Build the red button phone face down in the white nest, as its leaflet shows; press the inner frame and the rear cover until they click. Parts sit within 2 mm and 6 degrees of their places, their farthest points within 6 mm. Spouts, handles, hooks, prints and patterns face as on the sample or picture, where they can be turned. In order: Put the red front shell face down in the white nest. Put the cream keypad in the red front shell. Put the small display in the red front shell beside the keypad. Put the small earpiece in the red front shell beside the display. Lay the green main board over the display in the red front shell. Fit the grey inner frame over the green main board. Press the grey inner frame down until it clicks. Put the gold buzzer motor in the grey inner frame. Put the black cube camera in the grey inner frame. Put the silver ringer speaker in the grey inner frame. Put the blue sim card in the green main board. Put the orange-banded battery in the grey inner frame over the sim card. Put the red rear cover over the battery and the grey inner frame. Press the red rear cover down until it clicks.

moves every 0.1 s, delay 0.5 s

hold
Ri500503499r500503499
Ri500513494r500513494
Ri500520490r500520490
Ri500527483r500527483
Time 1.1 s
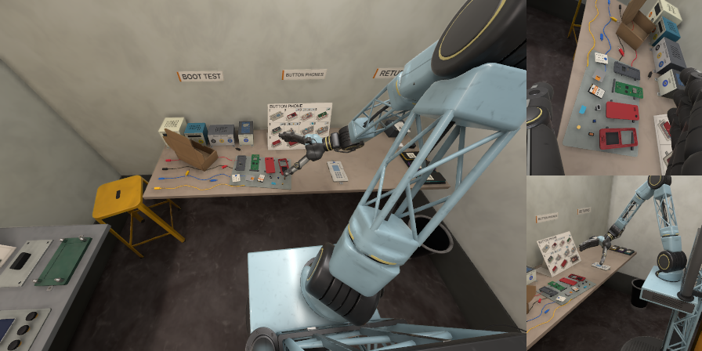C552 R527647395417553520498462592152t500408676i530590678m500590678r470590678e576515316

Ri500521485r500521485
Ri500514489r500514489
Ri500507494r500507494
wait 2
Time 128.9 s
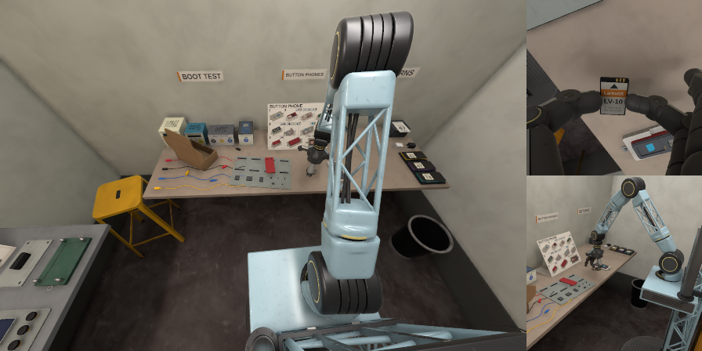C552 R571693410500600499549501587026t500474659i530595676m500523661r470608670e547530345

R545508503501531499500
R540510503501529498500
R529510502501523498500
R519508501501516499500
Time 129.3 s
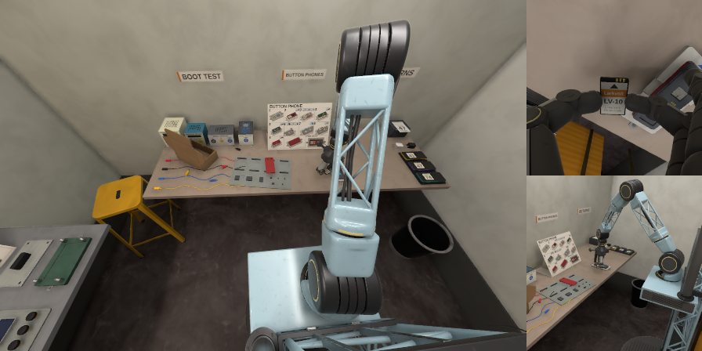C552 R592695411501600499584499555026t500474659i530595676m500523661r470608670e552534350

R509504500
R503501500500502500500
hold
hold
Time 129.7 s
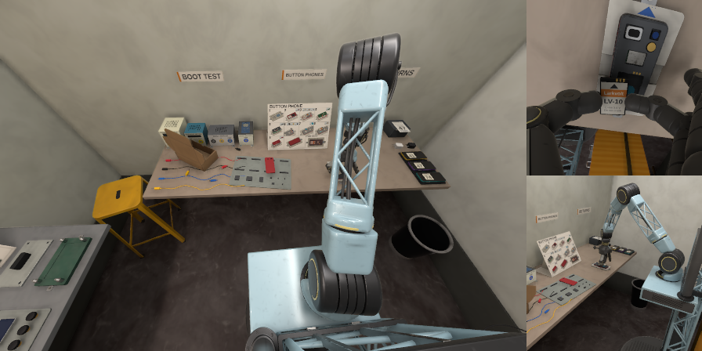C552 R610698412502600499599498514026t500474659i530595676m500523661r470608670e556541356

R499502500501500500500
R499504500
R499505500501500501500
R500506500
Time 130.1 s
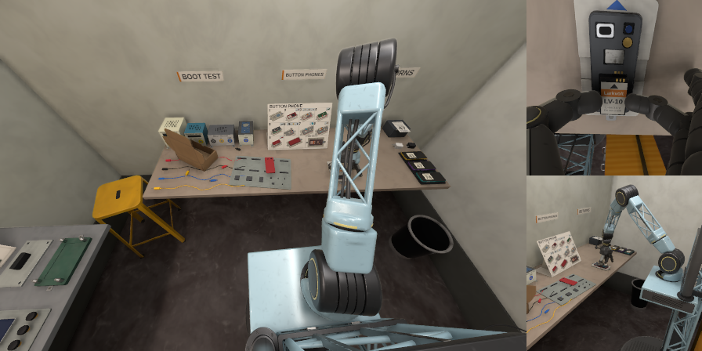C552 R613700412502600499600498504026t500474659i530595676m500523661r470608670e558544358

R500505499
R500504499t500504497m500493497
Rt500501499m500498499
R500501500t500499500m500501500
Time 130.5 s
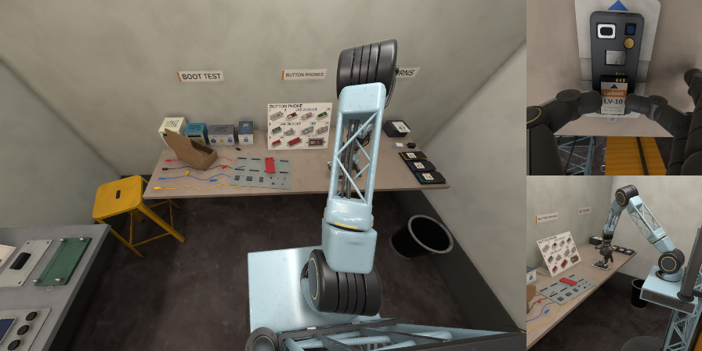C552 R613701413502600500600498504026t500474659i530595676m500523661r470608670e558544359

hold
Rt500499500m500502500
Rt500498500m500502500
Rt500497500m500502500
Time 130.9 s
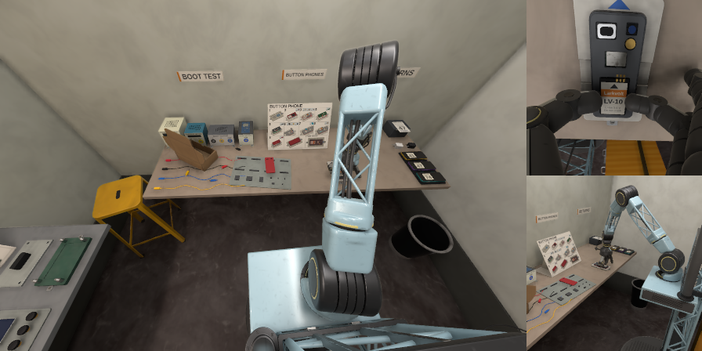C552 R613703412501600500600499504026t500474659i530595676m500523661r470608670e559545359

Rt500497501
hold
R500499500m500501500
R500497500
R500496500t500499500
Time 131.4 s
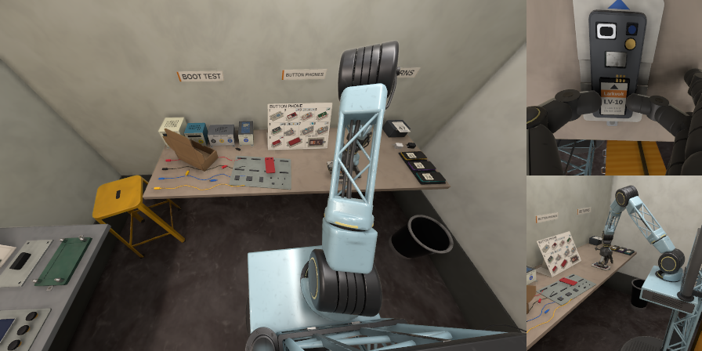C552 R613703412501600500600499504029t500473658i530595676m500524661r470608670e559545359

R500496500t500501500i500515492r500508494
Rt500501499i500517491
Ri500519488r500508494
Rt500503499i500519486m500498499r500511491
Rt500505500m500494500
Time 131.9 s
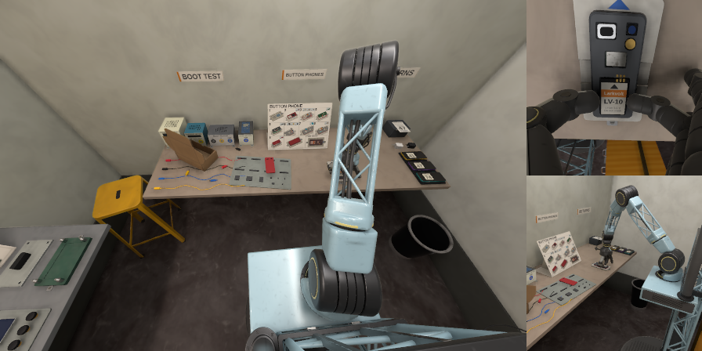C552 R613702412501600500600499504032t500470659i530595676m500526661r470608670e559545359

Rt500505500
Rt500504500m500495500
Rt500503500m500496500r500501499
Rt500503500
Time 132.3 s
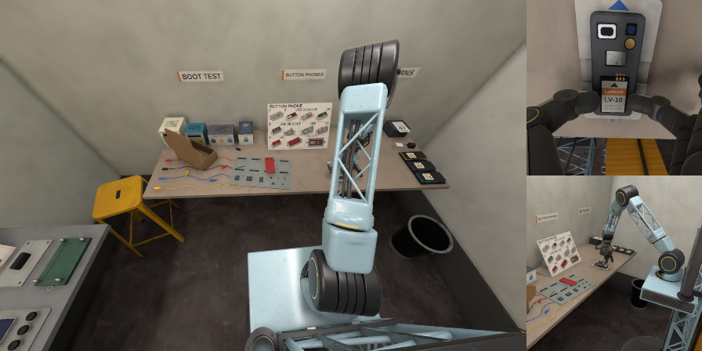C552 R613701412501600500600499504032t500471658i530609669m500526661r470615665e559544359

Rt500504500m500498500
Rt500500499m500498499
Rt500502499i500497503m500495498r500499500
Rt500502500i500500499m500500499r500502498
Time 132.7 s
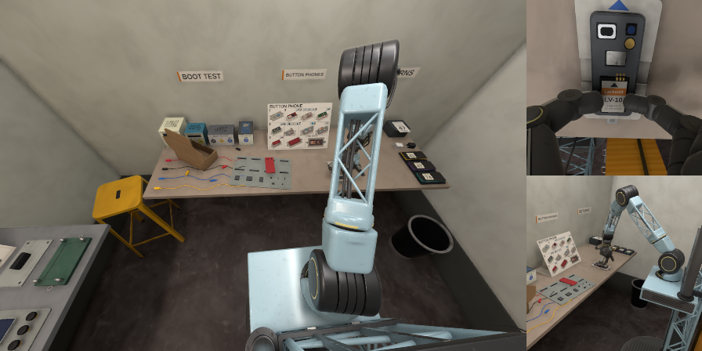C552 R613701412501600500600499504022t500475658i530624657m500521660r470624658e559544359

R500501499t500502499i500499501m500498499r500502498
Rt500501500i500501499m500502501r500503497
R500501500t500501500i500504496r500505496
R500502500i500503497
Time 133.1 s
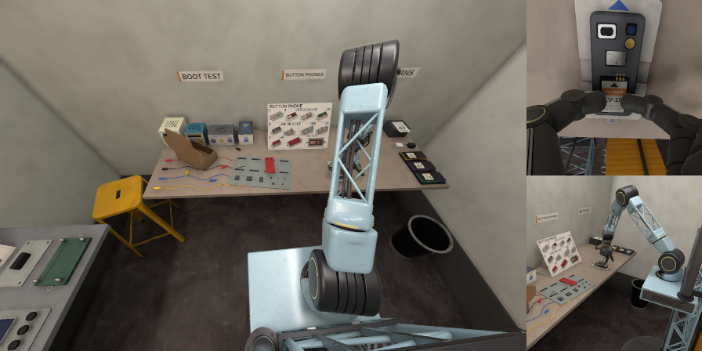C552 R613701412501600500600499504016t500479658i530625657m500517660r470623658e559544359

R500504500i500503497
R500506500
R500506500i500504496
R500507500
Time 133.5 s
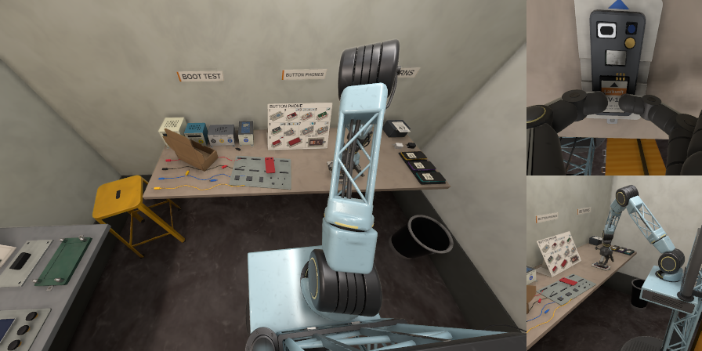C552 R613702412501600500600499504012t500480658i530622660m500515659r470621660e559544359

Rt500497501m500503501
R500505500t500496501m500505501
R500502500t500495502i500503497m500505502
R500498500t500495503m500506503
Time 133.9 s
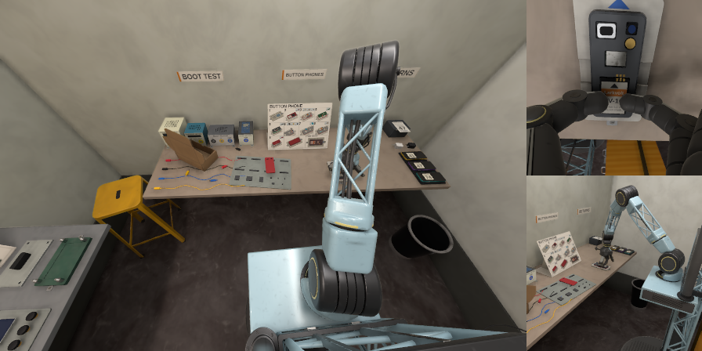C552 R613703412501600500600499504013t500481657i530622659m500517660r470623658e560545359

R500494500
R500487500t500497502i500505496m500504502
R500483500t500501500m500499500
R500487500i500503497m500498499
R500495499
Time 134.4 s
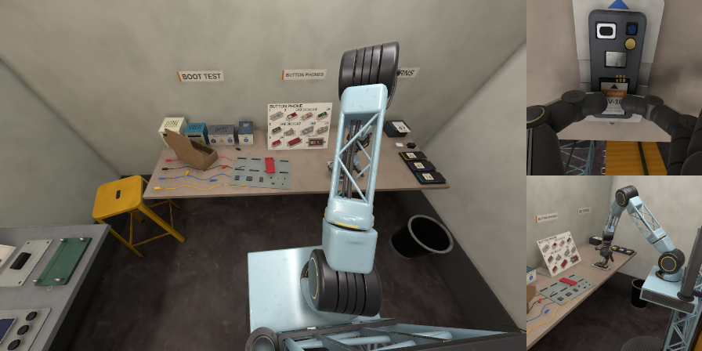C552 R613703412501600501600499504016t500479656i530622660m500519659r470623658e560545359

hold
hold
R492496501t500496500m500503500
R483492503t500493500m500507500
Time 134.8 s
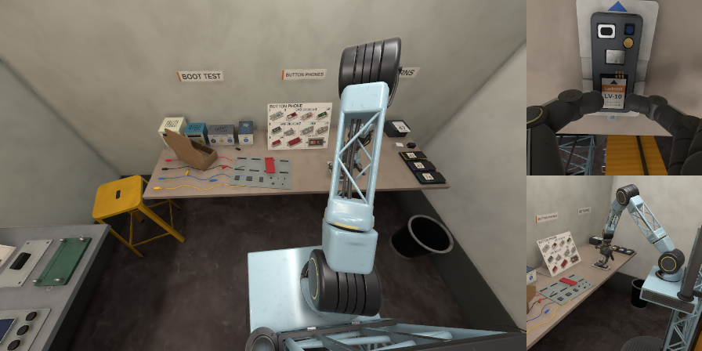C552 R613699412501600501600499504024t500476659i530624658m500523661r470623658e558543357

R469489505t500489500m500510500
R459489507500499500500t500488501m500511500
R451492509t500490502m500509502
R447494509t500494502
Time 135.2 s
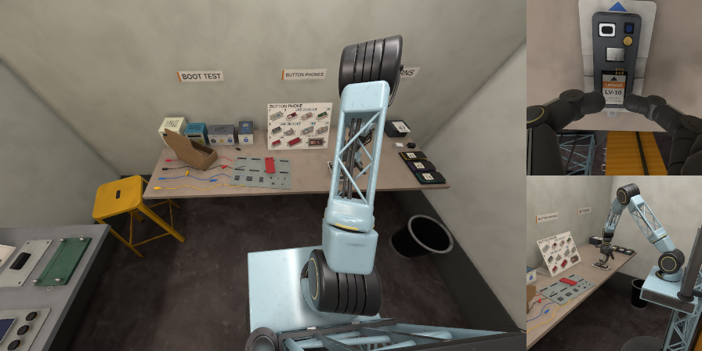C552 R613697412501600500600499504020t500477658i530625656m500521660r470624658e558542357

R446497509
R446498509
R446499510
R446500509500499500500
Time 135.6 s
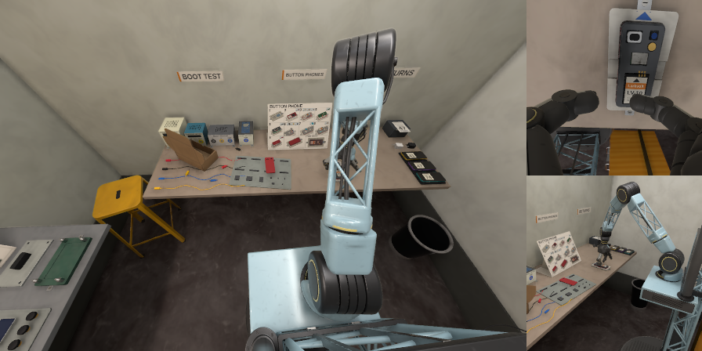C552 R602694414501600501600499504039t500468658i530625656m500530660r470624658e551539354

R446501509e467503497
R446501509500499501500e468504497
R446501510e469505497
R446502509e471505496
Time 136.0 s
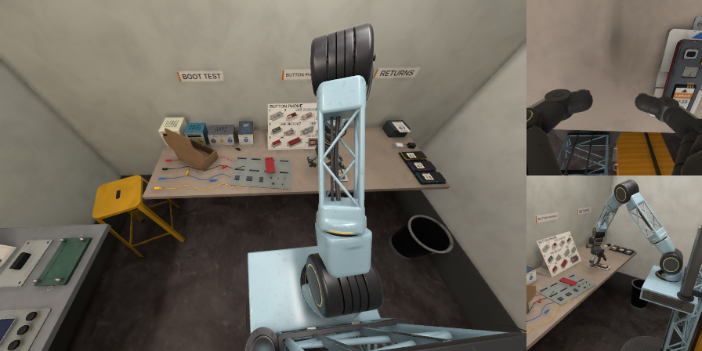C552 R583692417502600501600498505050t500462660i530625656m500535662r470624658e538537352

R445503509500499500500e472506497
R445504509e472508497
R446505509
R448508509
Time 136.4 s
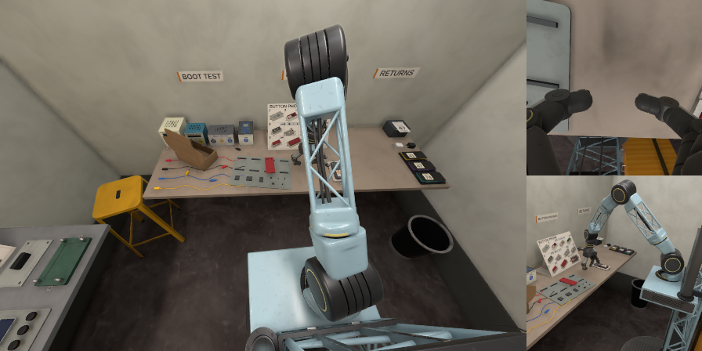C552 R558692422501600501600498506051t500462660i530625656m500536662r470624658e524538350

R451509509
R456511508500499501500
R467511505
R478510503
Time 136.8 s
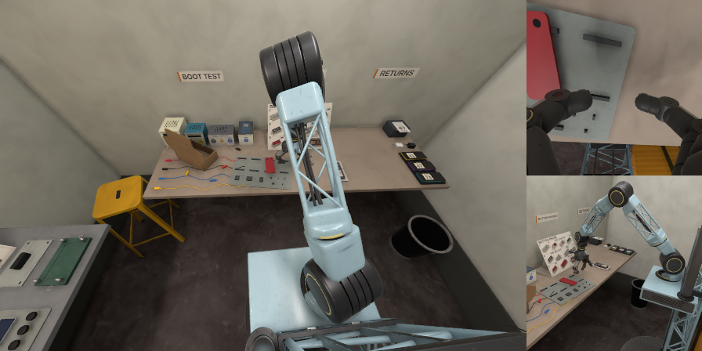C552 R536693426501600500600499506051t500462660i530625656m500536662r470624658e512540349

R490506502
hold
R500500500
R500500499500500500500
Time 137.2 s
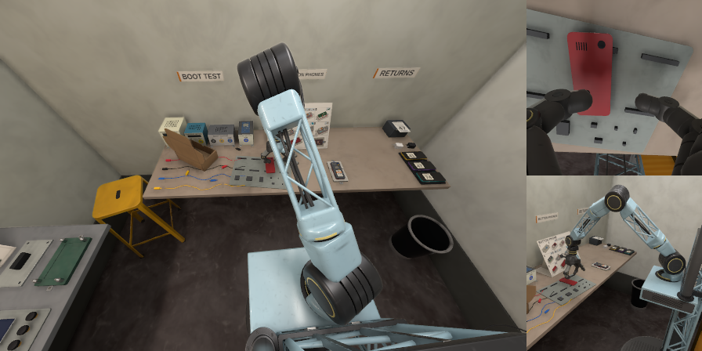C552 R515697429501600500600499507051t500462660i530625656m500536662r470624658e501545349

hold
R500500500
R501503500
R501507500
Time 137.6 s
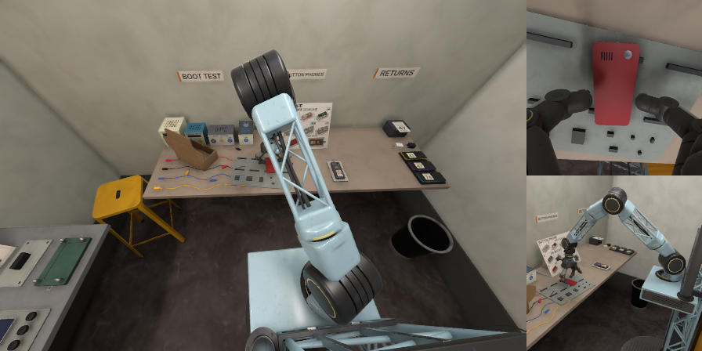C552 R510699430501600500600499507051t500462660i530625656m500536662r470624658e499548349

R500510500
R500509500
R500507500
R501505500
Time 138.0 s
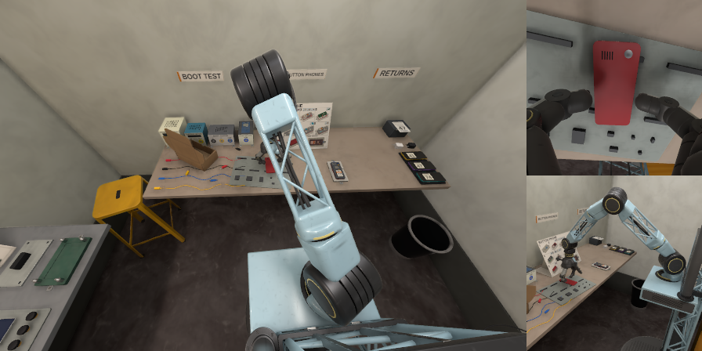C552 R509699430501600500600499507051t500462660i530625656m500536662r470624658e498548349

hold
hold
R500500500t500501499r500501499
Rt500503498i500496503m500497499r500499501
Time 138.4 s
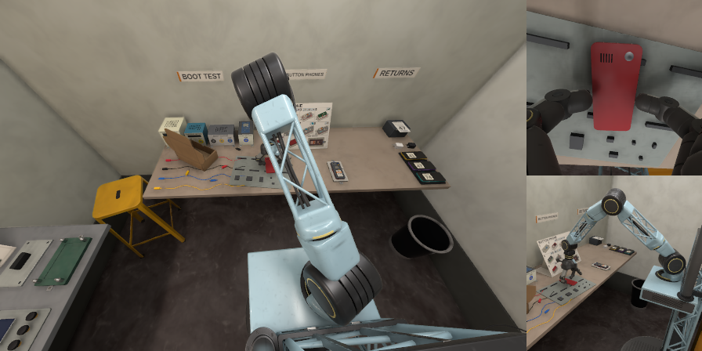C552 R509703430501600500600499507051t500462660i530625656m500536662r470624658e498550351

R500500500i500493506r500497503
R500498500i500493506r500496503
R500496500i500494505r500496503
R500494500i500492506r500496503
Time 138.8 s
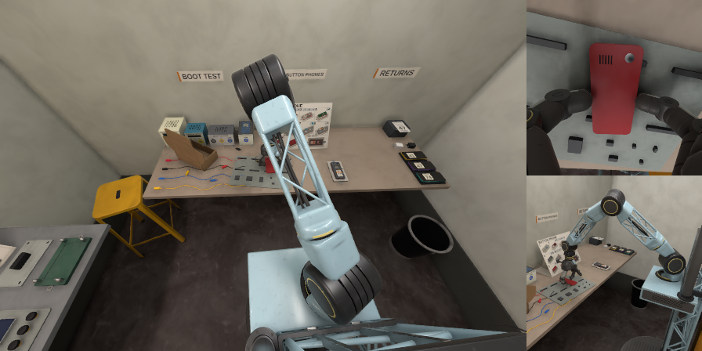C552 R509704430501600500600499507051t500462660i530625656m500536662r470624658e498550351

R500492500r500494504
R500489500i500495503r500494504
R500488500r500495504
R500492499r500497502
